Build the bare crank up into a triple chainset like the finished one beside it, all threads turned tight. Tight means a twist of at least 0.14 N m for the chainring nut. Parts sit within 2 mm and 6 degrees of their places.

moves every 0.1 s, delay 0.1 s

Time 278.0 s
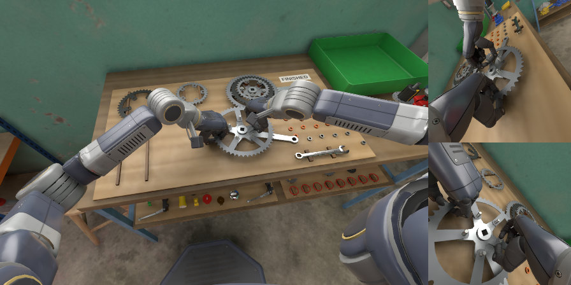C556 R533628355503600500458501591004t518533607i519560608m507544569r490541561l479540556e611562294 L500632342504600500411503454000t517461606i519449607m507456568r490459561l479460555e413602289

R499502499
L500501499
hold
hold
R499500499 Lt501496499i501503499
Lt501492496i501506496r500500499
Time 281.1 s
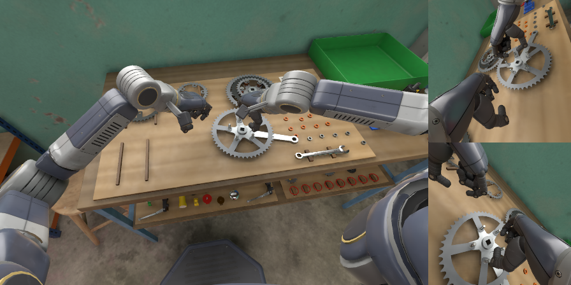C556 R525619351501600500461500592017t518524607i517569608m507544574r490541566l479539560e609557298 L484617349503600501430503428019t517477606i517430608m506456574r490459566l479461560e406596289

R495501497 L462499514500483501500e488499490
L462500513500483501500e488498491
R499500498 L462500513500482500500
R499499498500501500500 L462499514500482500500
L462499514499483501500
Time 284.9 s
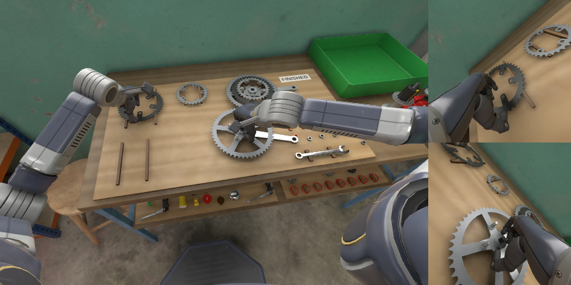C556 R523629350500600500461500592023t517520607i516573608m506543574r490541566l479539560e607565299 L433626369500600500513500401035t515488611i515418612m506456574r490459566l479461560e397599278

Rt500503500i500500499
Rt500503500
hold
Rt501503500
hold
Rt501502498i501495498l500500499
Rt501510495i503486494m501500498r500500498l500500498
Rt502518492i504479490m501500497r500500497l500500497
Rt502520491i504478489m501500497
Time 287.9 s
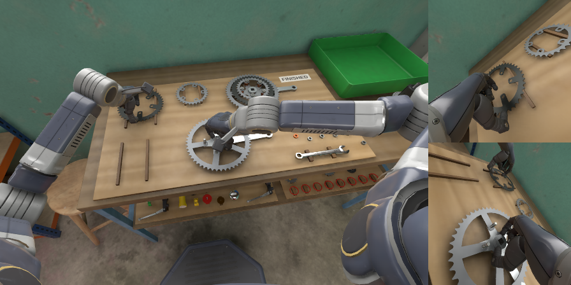C556 R503629339500600500433500574017t516526606i517570608m507546562r490543555l478542550e598564309 L433626369500600500513500401035t515488611i515418612m506456574r490459566l479461560e397599278

Rt501505498i501495498
Rt501500500i501500500m500501500
Rt500498500i500501500m500501500
Rt500497500i500503500
Rt499496501i499504500
Rt500497500m500499501r500500501
Rt500497500i500501500m500498504r500498503l500499503
Rm500499506r500498506
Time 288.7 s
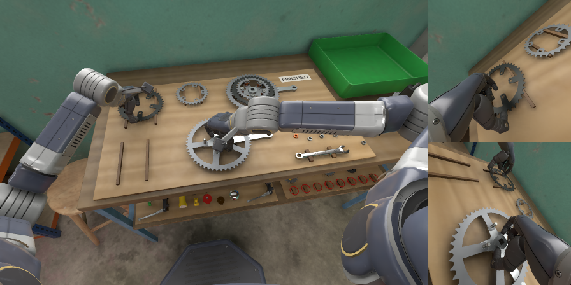C556 R503629339500600500433500574023t516522607i516575608m507546562r490543555l478542551e598565309 L433626369500600500513500401035t515488611i515418612m506456574r490459566l479461560e397599278

Rm500500506r500499504l501498506
R500498499t500499500m500500506r500499506l501499503
R500496499i500500499m500500505r500499505
R500493499m500499505r500499505l501499503
R500489499r500500502
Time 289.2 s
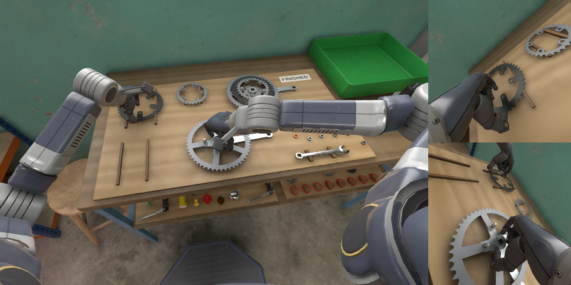C556 R503628339500600500433500574024t517520607i517574608m507544571r490540564l478540556e598564309 L433626369500600500513500401035t515488611i515418612m506456574r490459566l479461560e397599278

R500483499r500500502e501487501
R506481502l500500502e506482497
R517481506500502500500
R529486511500503500500
R538492516500503500500
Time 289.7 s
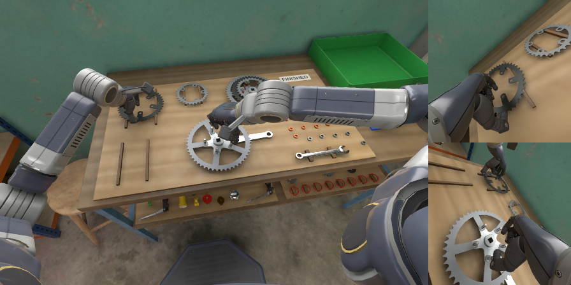C556 R508619341500600500434500575024t517520607i517574607m507544574r490540566l479539560e601557307 L433626369500600500513500401035t515488611i515418612m506456574r490459566l479461560e398599278

R543496519500503500500e523493472
R544499519500503500500e521494472
R544500519500503500500e517496474
R544500519500503500500e516498475
R544499519500503500500
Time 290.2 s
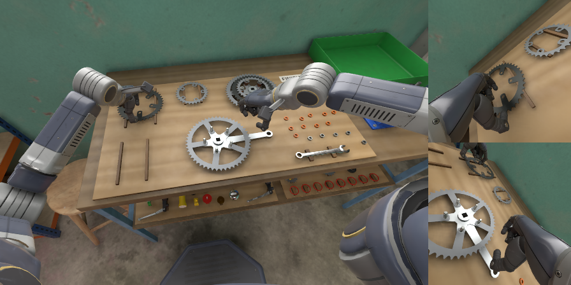C556 R531617352500600500438500579024t517520607i517574607m507544574r490540566l479539560e613553291 L433626369500600500513500401035t515488611i515418612m506456574r490459566l479461560e397599279

R545500518500503499500
R544501518500503499500
R543502519500503500500
R539507517501503500500e504511490
R531513513501503500500e502511494
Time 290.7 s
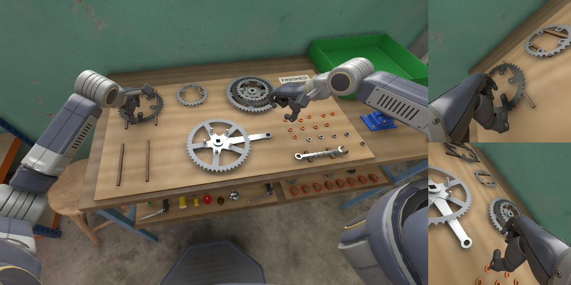C556 R556620362499600500443500582024t517520607i517574607m507544574r490540566l479539560e618558280 L433627369500600500513500401035t515488611i515418612m506456574r490459566l479461560e397600278

R521517508e500510499
R511516504500501499500e499510501
R504513501500501499500e499509501
R501508499e499503502
R499504499e499503502
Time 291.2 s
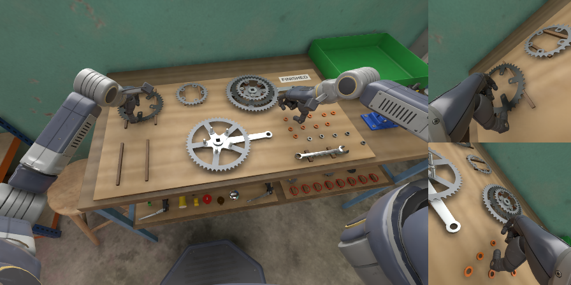C556 R564628366500600500446500584024t517520607i517574607m507544574r490540566l479539560e619563278 L433626369500600500513500401035t515488611i515418612m506456574r490459566l479461560e397599278

Re499503502
hold
R500499499
hold
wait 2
R497504498t500505500i500495500
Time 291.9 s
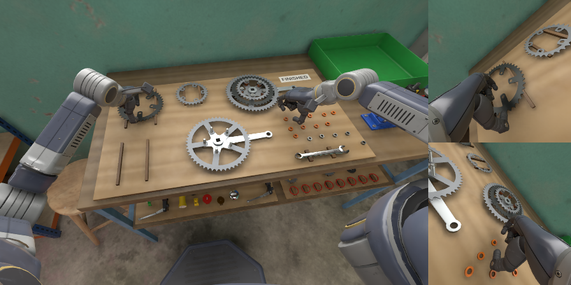C556 R564628366500600500446500584024t517520607i517574607m507544574r490540566l479539560e619563279 L433626369500600500513500401035t515488611i515418612m506456574r490459566l479461560e397599278

R496508498
R497509498
R499509499i500497501
R499507499t500502500
R499504499t500498500i500499500
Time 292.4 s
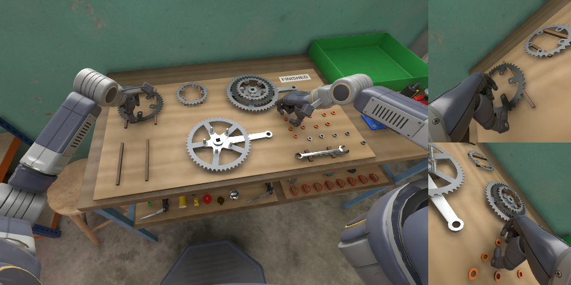C556 R563632365500600500446500584017t517525607i517569607m507544574r490540566l479539560e618566279 L433626369500600500513500401035t515488611i515418612m506456574r490459566l479461560e397599278

R500501499t501503499i501494498m500500499r500500498l500500499
R500500499t501509497i502490496m500500497r500500497l501500497
Rt501511496i502489495e500496502
Rt500498501i499504502m500500502r500500501l500500501
Rm500500502l500500502
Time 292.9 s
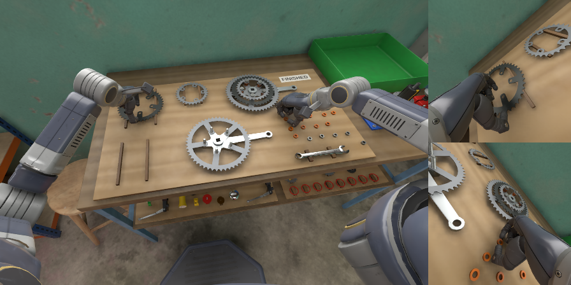C556 R563633365500600500446500584005t517532604i519559605m507544571r490540564l479539557e618566279 L433626369500600500513500401035t515488611i515418612m506456574r490459566l479461560e397599278

Rt500495502i499503503m500500503
Rt500501500i501496499m500500499r500500499l500500499
Rm500500497r500500497l501500497
Ri501496499
Rt500502500i500497500m500500497r500500497l501501497
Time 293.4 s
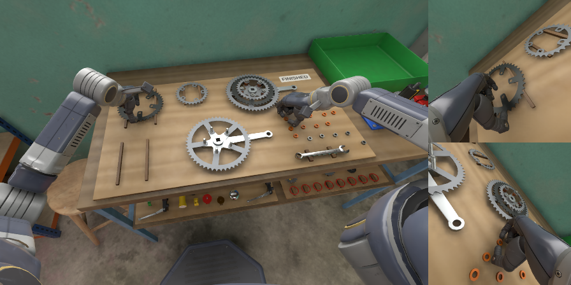C556 R563633365500600500446500584009t517529606i518562607m507544573r490540564l479539558e618565279 L433626369500600500513500401035t515488611i515418612m506456574r490459566l479461560e397599279

Rt500504500i500497501m500500503r500500503l500500503
Ri500497501
Rt500504500i500496501
Rt501500500i500499500
Rt500502499i500498498m500500498r500501498l500501498
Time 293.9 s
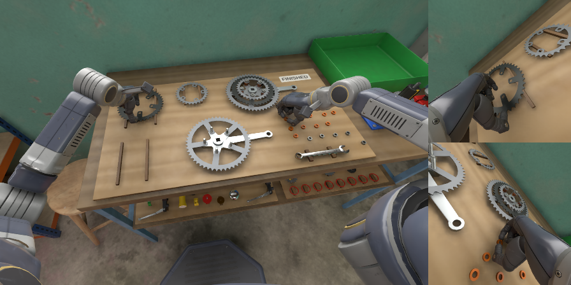C556 R563633365500600500446500584004t517532606i518558608m507544574r490540566l479539559e618565279 L433626369500600500513500401035t515488611i515418612m506456574r490459566l479461560e397599279

Rm500500497r500500497l501500497
R500498499t500504499i501497499
R500496499t500503499i501496499m500500497r500500497l501500498
R500494499m500500497r500500497l500500498
R499491499m500500497
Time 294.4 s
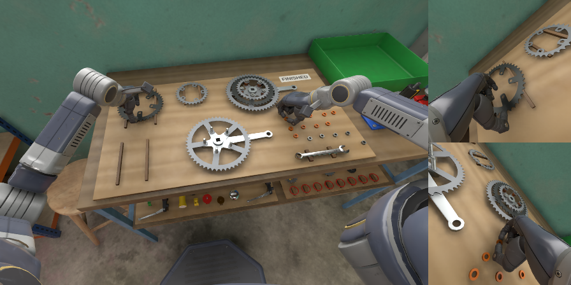C556 R563633365500600500446500584003t518533607i519558608m507544571r490540563l479539557e618565279 L433626369500600500513500401035t515488611i515418612m506456574r490459566l479461560e397599278

R499487499m500500497r500501498l500501498
R498484498500498500500
R493479497500496500500
R486475494500494500500r500501498
R474476489500493500500e498486507
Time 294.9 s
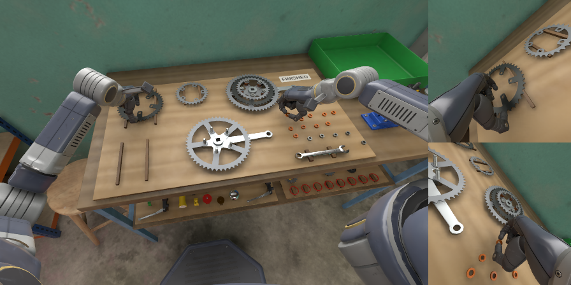C556 R562625365500600500443500582003t518533607i519558608m507544567r490541560l479540554e619562279 L433626369500600500513500401035t515488611i515418612m506456574r490459566l479461560e397599278

R463482485500492500500e495486513
R456490482500491500500e493491517
R454497481500491500500e493497518
R455499481500491500500e490498521
R455500481500491501500e488497522
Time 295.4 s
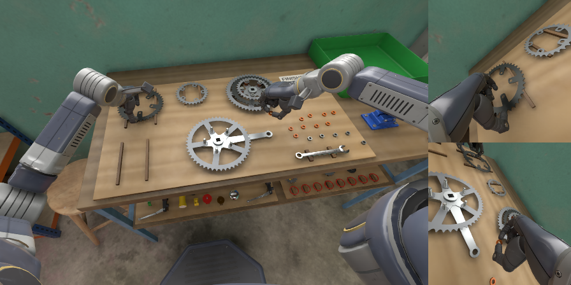C556 R542617357500600500431500572003t518533607i519558608m507544567r490542559l479540554e616556285 L433626369500600500513500401035t515488611i515418612m506456574r490459566l479461560e397599279

R454500481500491501500e486497524
R454499481500491500500e481498528
R454499481500491500500e478499529
R454499481500491500500e478501528
R455500481500491500500e473501529
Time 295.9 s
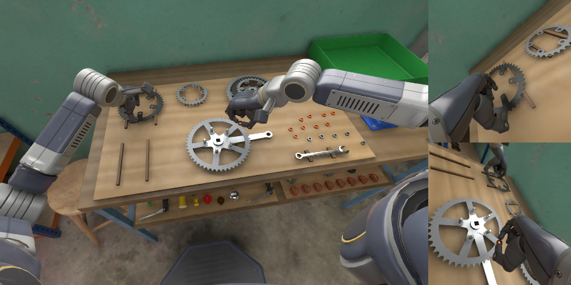C556 R517618348500600500420500559003t518533607i519558608m507544567r490542559l479540554e608555299 L433626369500600500513500401035t515488611i515418612m506456574r490459566l479461560e397599278

R456499482500492501500e473499527
R463501485500493501500e476503522
R472502488500495500500e480506517
R483502492500497500500e486504511
R492502496501498500500e494500505
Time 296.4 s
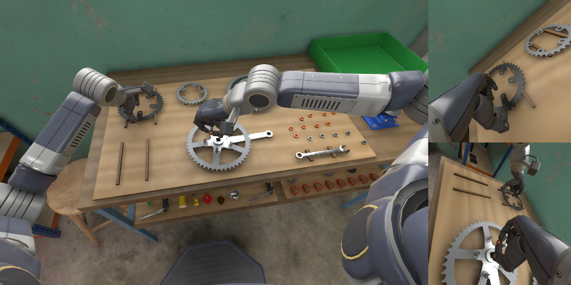C556 R495618339500600499412501547003t518533607i519558608m507544567r490542559l479540554e595555312 L433626369500600500513500401035t515488611i515418612m506456574r490459566l479461560e397599278

R497502498
hold
R500499499
hold
hold
hold
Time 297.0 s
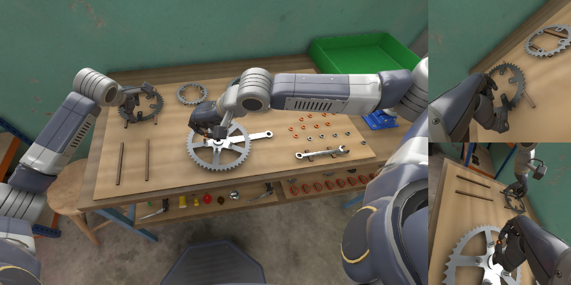C556 R493619339500600500411500546003t518533607i519558608m507544567r490542559l479540554e593555314 L433626369500600500513500401035t515488611i515418612m506456574r490459566l479461560e397599278

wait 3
R499503498498500501500
R498506498496500502500
R498506498496500502500
R498504498
R499503498
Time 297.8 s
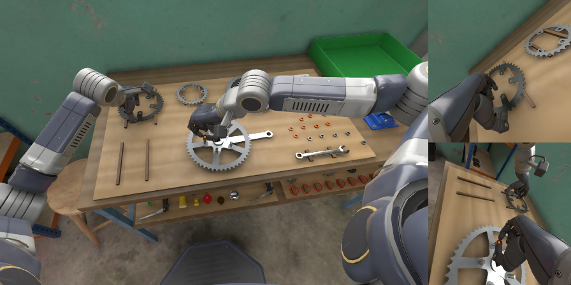C556 R492621338498600495411500546003t518533607i519558608m507544567r490542559l479540554e593558314 L433626369500600500513500401035t515488611i515418612m506456574r490459566l479461560e397599278

R500503498
R500503499
R500502499
R500502499
R500503499
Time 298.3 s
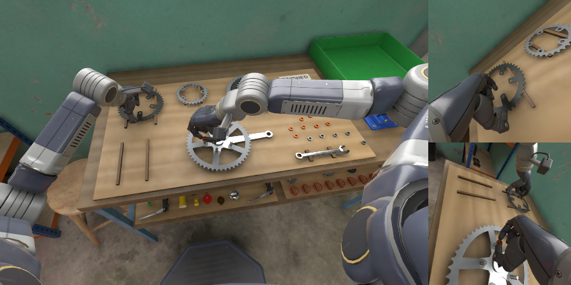C556 R492623338498600495411500546003t518533607i519558608m507544567r490542559l479540554e592559314 L433626369500600500513500401035t515488611i515418612m506456574r490459566l479461560e397599278

R500505499
R500506499
R500506499
R500507499
R501506499
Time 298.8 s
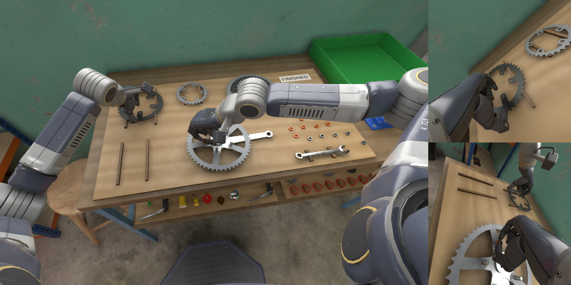C556 R492626338498600495411500546003t518533607i519558608m507544567r490542559l479540554e592561314 L433626369500600500513500401035t515488611i515418612m506456574r490459566l479461560e397599278

R501505499
R500503499
R500502499
hold
hold
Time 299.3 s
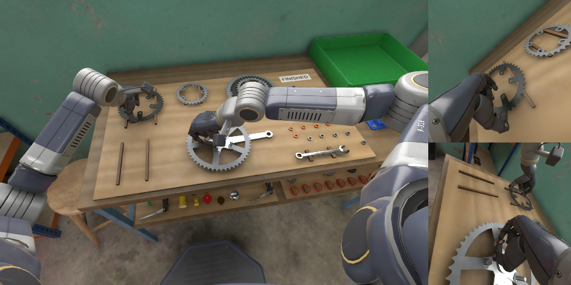C556 R492629338498600495411500546003t518533607i519558608m507544567r490542559l479540554e592563314 L433626369500600500513500401035t515488611i515418612m506456574r490459566l479461560e397599278

hold
Rt500501499i500498499
Rt500500499i500499500
Rt500498500i500502500
Rt500497501i500503500
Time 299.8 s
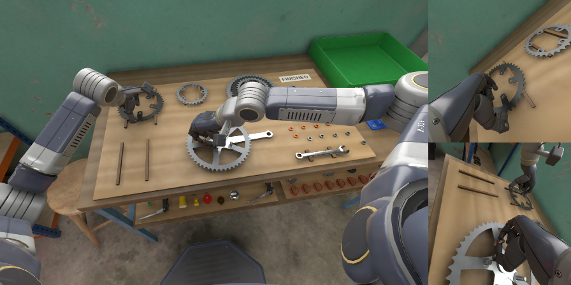C556 R492629338498600495411500546003t518533606i519558608m507544567r490542559l479540554e592563314 L433626369500600500513500401035t515488611i515418612m506456574r490459566l479461560e397599278

Rt500495501i500506500
Rt500494500i499508500m500500504r500500502l500500502
Rt500496499m500500505l500500503
Rm499500506
Rr500500502
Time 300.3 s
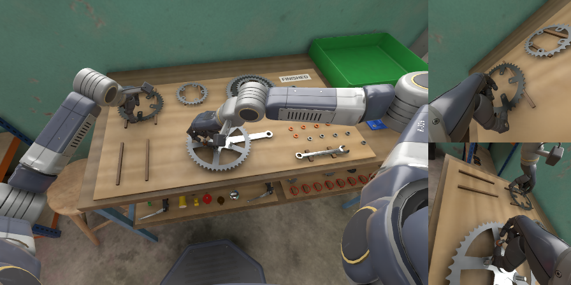C556 R492629338498600495411500546014t518526606i518567608m507544571r490542561l479540556e592563314 L433626369500600500513500401035t515488611i515418612m506456574r490459566l479461560e397599278

Rl500500502
R500499499m500500501r499500502
R500498499r499500502
R500496499m500500501
R500493499r500500502l500499501
R501488499e499490501
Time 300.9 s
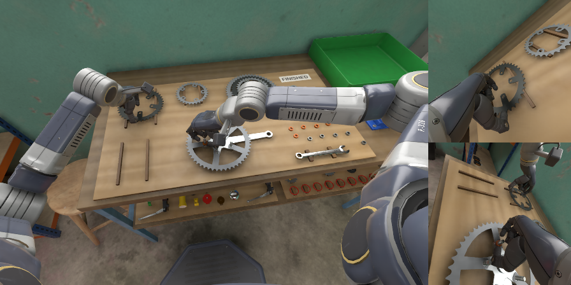C556 R492628338498600495411500546015t518526606i518567608m506544574r490542563l478540558e592562314 L433626369500600500513500401035t515488611i515418612m506456574r490459566l479461560e397599278

R501482499
R509480502500501500500r500499501l501500501
R522483507500503500500
R535488511500505500500
R545494514500506500500r500499501e529497474
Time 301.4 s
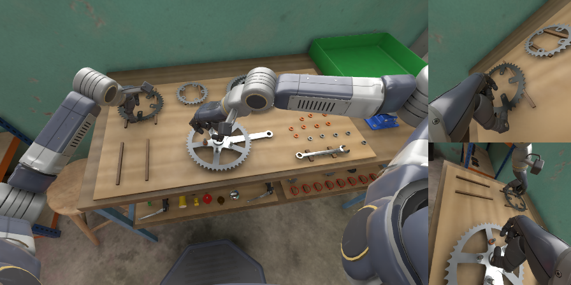C556 R496619339498600496412500548015t518526606i518567608m506544574r490541565l479539560e596557311 L433626369500600500513500401035t515488611i515418612m506456574r490459566l479461560e398599278

R550498516501506500500e529499470
R551499516501506499500e527502469
R550499516500506499500e522504471
R550500517500506499500e519505472
R551500517501506499500e517506472
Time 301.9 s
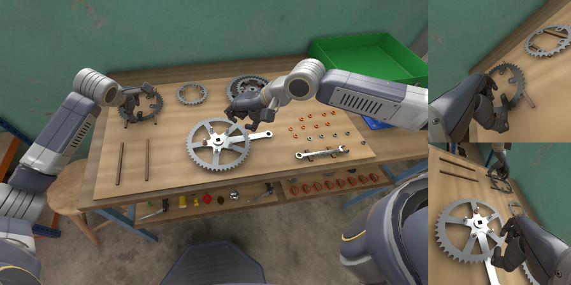C556 R523618348498600497418500558015t518526606i518567608m506544574r490540566l479539560e611557294 L433626369500600500513500401035t515488611i515418612m506456574r490459566l479461560e397599278

R551500516501507500500e513505475
R550500516501507500500e511504477
R550499516501506499500
R550499516501506499500
R550500516500506499500e504507488
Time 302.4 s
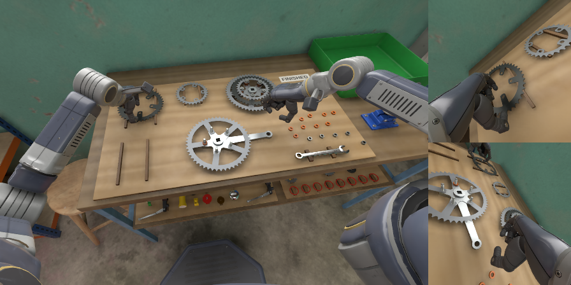C556 R551618358498600499426500567015t518526606i518567608m506544574r490540566l479539560e618561280 L433626369500600500513500401035t515488611i515418612m506456574r490459566l479461560e397599278

R550500516500506499500e502505493
R549501517501506499500e501505496
R544506515501506499500e500506498
R537513511501506499500e499508501
R525516508501504499500
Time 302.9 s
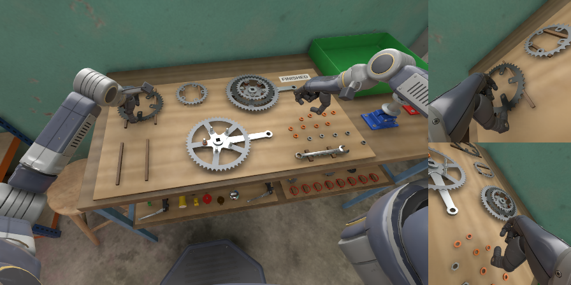C556 R578620367499600499434500575015t518526606i518567608m506544574r490540566l479539560e620564275 L433626369500600500513500401035t515488611i515418612m506456574r490459566l479461560e397599278

R513517504500503499500
R505514501500502499500
R501508499
R500504499
hold
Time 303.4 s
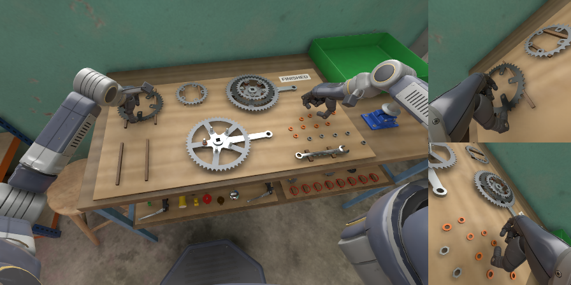C556 R586627369500600500438500579015t518526606i518567608m506544574r490540566l479539560e619569275 L433626369500600500513500401035t515488611i515418612m506456574r490459566l479461560e397599278

hold
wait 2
R499499499500501500500
R498498499
hold
hold
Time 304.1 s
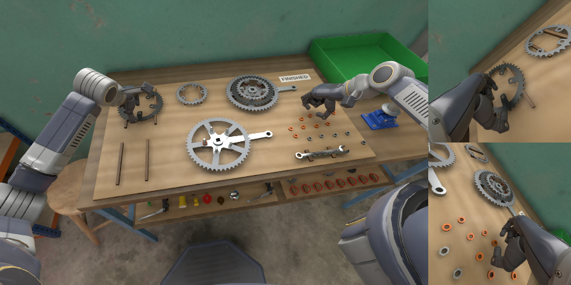C556 R586628369500600500439500579015t518526606i518567608m506544574r490540566l479539560e619569275 L433626369500600500513500401035t515488611i515418612m506456574r490459566l479461560e397599278

hold
R498504499
R497509498
R498510498
R499509499
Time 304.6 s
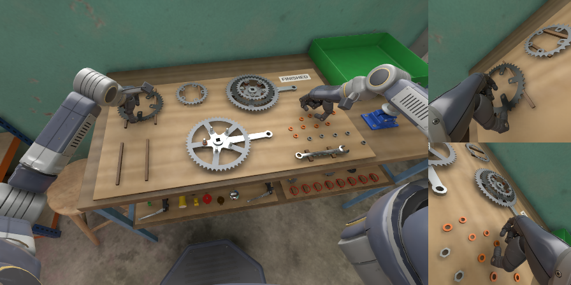C556 R585630369500600500439500579015t518526606i518567608m506544574r490540566l479539560e619570275 L433626369500600500513500401035t515488611i515418612m506456574r490459566l479461560e397599278

R499507499
R499504499
hold
Ri499500500
hold
R500500499
hold
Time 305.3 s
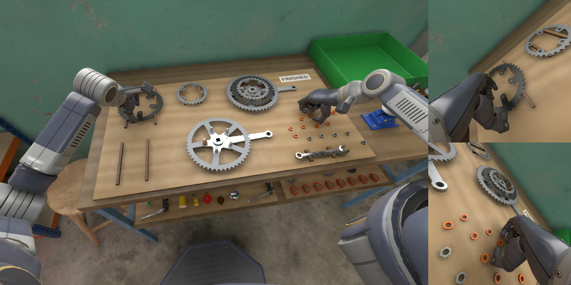C556 R585633369500600500439500579014t518526606i517567608m506544574r490540566l479539560e619572275 L433626369500600500513500401035t515488611i515418612m506456574r490459566l479461560e397599279

Ri500501500
Rt500505500i501495500
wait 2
Ri500495500
Rt500501500i500495500
Rt500502500
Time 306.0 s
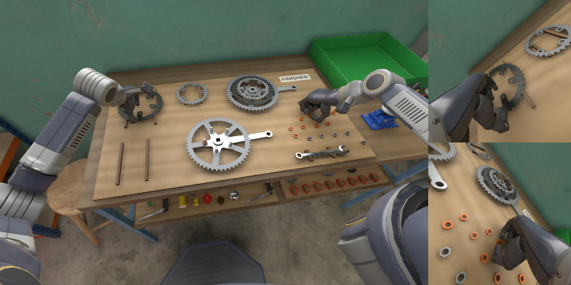C556 R585633369500600500439500579007t518531606i518562608m506544574r490540566l479539560e618572275 L433626369500600500513500401035t515488611i515418612m506456574r490459566l479461560e397599278

Rt500503500i501495500
Rt500504500i501495500
Rt500499500i500499500
Rt500501499i500498499m500500499r500500499l500500499
Rt500502498i500498498m500500497r500500497l500500497
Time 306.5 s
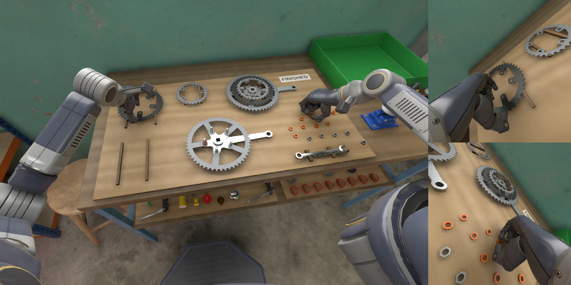C556 R585633369500600500439500579004t517532607i518559608m506543574r490540566l479539560e619572275 L433626369500600500513500401035t515488611i515418612m506456574r490459566l479461560e397599279

Rt500504498i500497498
R499499499m500500497r500500497
R499497499m500500497r500500497l501500498
R500495499m500500497l501501498
R500492499m500500497r500501497l501501498e501494501
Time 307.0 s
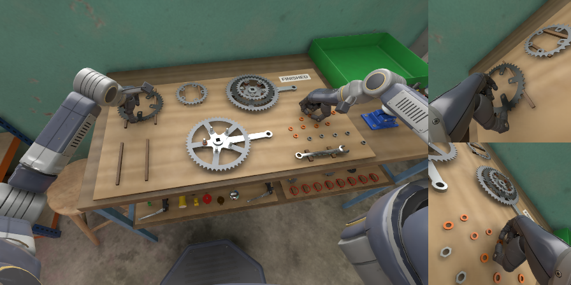C556 R585633369500600500439500579003t517533606i518559608m506544570r490540562l479540556e618572275 L433626369500600500513500401035t515488611i515418612m506456574r490459566l479461560e397599278

R499488499501498500500e501492502
R498485499501496500500m500501498l500500498
R495481498500494500500
R490475497500491500500r500501499l500500499
R478474495500488500500
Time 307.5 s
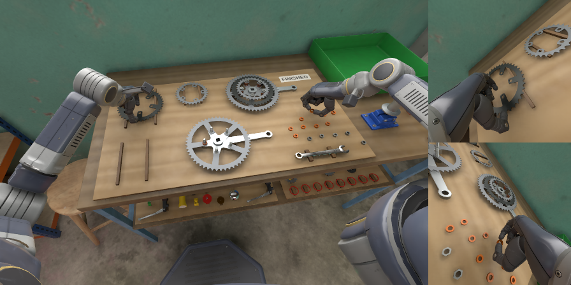C556 R584625369500600500433500574003t517533606i518559608m506544566r490541560l479540554e619569275 L433626369500600500513500401035t515488611i515418612m506456574r490459566l479461560e397599278

R463479491500485500500e497491512
R454487489500484500500e495492516
R451494488499483500500e493497518
R450499488500483500500e491502520
R450499489500483501500e489501523
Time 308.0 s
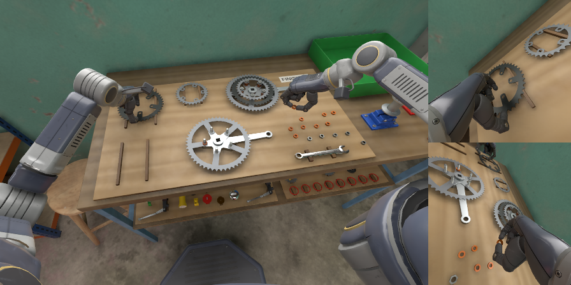C556 R562618364500600500414500552003t517533606i518559608m506545566r490541559l479540554e617565282 L433626369500600500513500401035t515488611i515418612m506456574r490459566l479461560e397599278

R450499488500483500500
R450499488500483500500
R450500488500483501500e483503526
R450500488500483501500e480500528
R450499488500484500500e477501529
